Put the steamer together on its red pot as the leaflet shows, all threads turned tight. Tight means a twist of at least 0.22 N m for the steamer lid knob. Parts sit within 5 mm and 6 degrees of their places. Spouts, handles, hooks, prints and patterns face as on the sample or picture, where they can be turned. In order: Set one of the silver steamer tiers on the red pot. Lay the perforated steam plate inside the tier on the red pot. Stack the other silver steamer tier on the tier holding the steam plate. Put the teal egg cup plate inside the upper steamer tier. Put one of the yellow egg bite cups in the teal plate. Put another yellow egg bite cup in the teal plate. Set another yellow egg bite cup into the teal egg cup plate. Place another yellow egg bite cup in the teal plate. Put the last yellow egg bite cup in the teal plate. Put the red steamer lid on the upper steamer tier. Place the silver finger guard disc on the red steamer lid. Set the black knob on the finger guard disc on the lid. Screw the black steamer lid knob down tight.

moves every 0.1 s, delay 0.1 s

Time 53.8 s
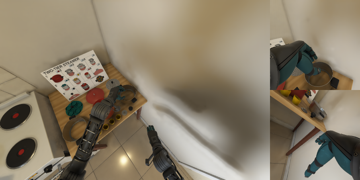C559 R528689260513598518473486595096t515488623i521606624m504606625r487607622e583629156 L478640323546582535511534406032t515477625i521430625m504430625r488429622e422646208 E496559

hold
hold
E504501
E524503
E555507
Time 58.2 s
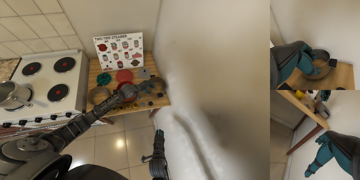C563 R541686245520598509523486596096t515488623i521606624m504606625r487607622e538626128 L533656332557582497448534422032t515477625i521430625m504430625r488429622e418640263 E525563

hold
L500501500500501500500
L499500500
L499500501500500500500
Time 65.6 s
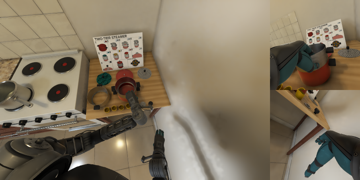C563 R541686245520598509523486596096t515488623i521606624m504606625r487607622e538626128 L498654321505582557559544432002t517461623i521442625m503447624r488444620e427646241 E525563

Lt498516501i500486500r500489501
L500497500t499510501i500491500r500490501
L501495500i500498500
L503488504i500501500r500497500
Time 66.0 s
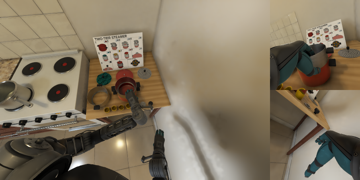C563 R541686245520598509523486596096t515488623i521606624m504606625r487607622e538626128 L498653321505582557558544432032t515476624i521429626m503431625r488432621e428646241 E525563

L507480509499501498500m501499500e510499511
L513474518498502496500r500499500e517498517
L517472526497502496500e524497521
L519476535496503495500e527495524
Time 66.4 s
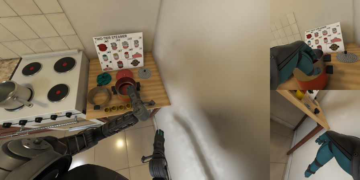C563 R541686245520598509523486596096t515488623i521606624m504606625r487607622e538626128 L500646325508583556559542431032t516476624i521430625m504430625r488430621e432645245 E525563

L519482541495503494500e521491534
L518489547496503494500e510485548
L516495550496503494500e500480555
L514503550496504494500e494477554
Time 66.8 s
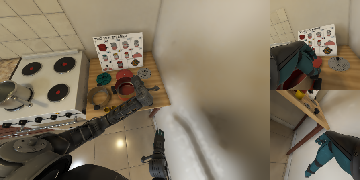C563 R541686245520598509523486596096t515488623i521606624m504606625r487607622e538626128 L510638344517585550559532425032t516476624i521430625m504430625r488429621e440641259 E525563

L513510548495504493500e491476548
L512519546494504492500e494479537
L512525545494504492500e501484523
L511528544494505492500
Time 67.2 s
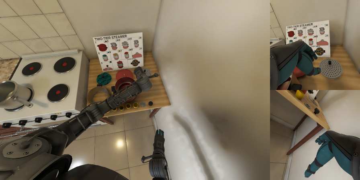C563 R541686245520598509523486596096t515488623i521606624m504606625r487607622e538626128 L516643363528586542557520420032t516476624i521430625m504430625r488429621e438632279 E525563

L512529543494505491500e508486517
L512530543495505491500e508482521
L510528542495504492500e512481519
L509524534495504493500
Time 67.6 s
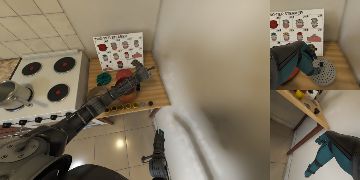C563 R541686245520598509523486596096t515488623i521606624m504606625r487607622e538626128 L521654381541585533553507416032t516476624i521430625m504430625r488429621e442625287 E525563

L508520525496503495500
L504512514498502497500
hold
hold
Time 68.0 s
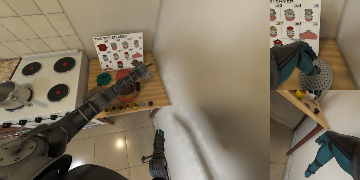C563 R541686245520598509523486596096t515488623i521606624m504606625r487607622e538626128 L524661390548584527550499414032t516476624i521430625m504430625r488429621e448620291 E525563

hold
L500501500
hold
L500502500t500497499i500502499r500502500
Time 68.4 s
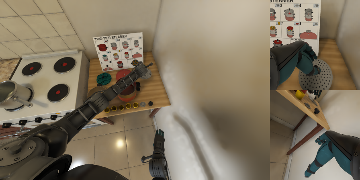C563 R541686245520598509523486596096t515488623i521606624m504606625r487607622e538626128 L524661390548584527550499414032t516476624i521430625m504430625r488429621e448620291 E525563

L501504500t500490498i500506499m500502500
L501508500t500496500i500502500m500501500
L500512499t500490498i500505499m500503499
L500514499t499505501i500498500m500501500
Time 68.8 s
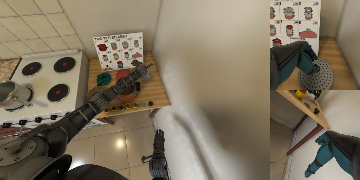C563 R541686245520598509523486596096t515488623i521606624m504606625r487607622e538626128 L524663390547584527550499414023t516470623i521434625m504431625r488431621e448620291 E525563

L500514499
L501510500t499508502
hold
Lt500501500
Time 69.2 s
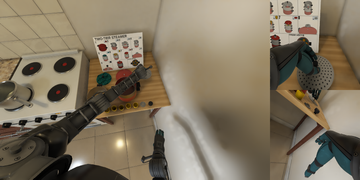C563 R541686245520598509523486596096t515488623i521606624m504606625r487607622e538626128 L524668390547584527550499414028t514475625i521432625m504432625r488431621e449620290 E525563

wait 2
Lt501494500i500503501m500504501r500504500
Lt501495500
Lt500495500i500504500m500505500r500504500
Lt500496500i500506500m500506500r500504500
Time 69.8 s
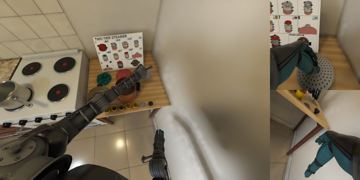C563 R541686245520598509523486596096t515488623i521606624m504606625r487607622e538626128 L524668390548584527550499414022t515471624i521434626m504435626r488434621e449620290 E525563

Lt500496500i500506500m500506500r500504500
Lt500496500i500505500m500506500r500504500
Lt500501500i500506500m500501499r500504500
Li500506500r500504500
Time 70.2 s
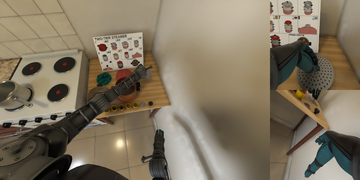C563 R541686245520598509523486596096t515488623i521606624m504606625r487607622e538626128 L524668390547584527550499414014t515468625i521440626m504439626r488438621e449620290 E525563

Lt500498500i500503500m500502499r500505500
Lt501489497i500503498m500504499r500506500
Lt501483495i500505497m500505498
Lt501483495i499507497m500505498
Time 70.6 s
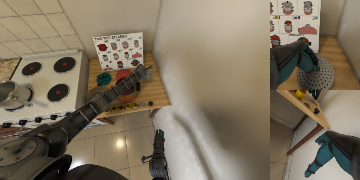C563 R541686245520598509523486596096t515488623i521606624m504606625r487607622e538626128 L524668390548584527550499414012t515469625i521443626m504441625r488445621e449620290 E525563

L500500500t501484495i499508497m500506498
Lm500507498
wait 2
R500499500 L500499500
R500495500e500495500 L500495500e499495501
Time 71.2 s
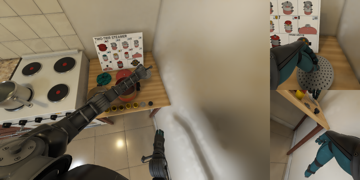C563 R541686245520598509523486596096t515488623i521606624m504606625r487607622e538626128 L524668390547584527550499414010t515467624i521443625m504441626r488447621e449620290 E525563

R500490500e500489500 L500490500e499489501
R500484500e500483500 L500483501e499483500
R500479500e500480500 L500479500e499480500
R500475500e500478500 L500474500m501508496e498479500
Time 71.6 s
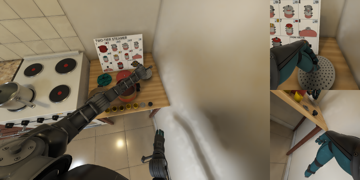C563 R541690244520598509524486596096t515488623i521606624m504606625r487607622e537631126 L526672388548584527550499413010t515466624i521443625m503440626r488447621e450624290 E525563

R500474500e500478500 L500473500t501483494i499510496e499479500
R500476500e500479500 L500475500t501482494m501509496e499479500
R500479500e500479500 L500478500t501481493e500479500
R500479500e500479500 L500479500t501480493i500511496e500479500
